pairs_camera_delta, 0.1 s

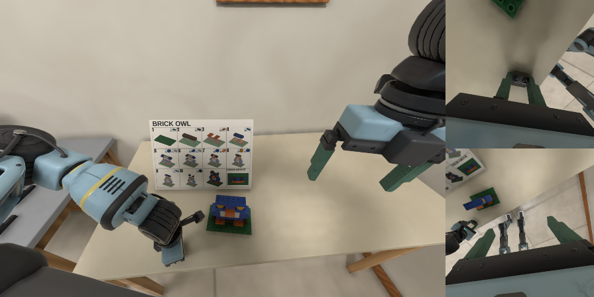R 222 51 259, 0 76 65, 98 12 -14, 110. L -138 320 473, 0 75 66, 31 62 -72, 31. Base. Camera 566, 0 -76 -65

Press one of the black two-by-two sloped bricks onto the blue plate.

R: position x=+0 y=+0 z=+0 | L: position x=+1 y=-11 z=-9 grip=-9 | base forward=+0 left=+0 turn_left=+0.0
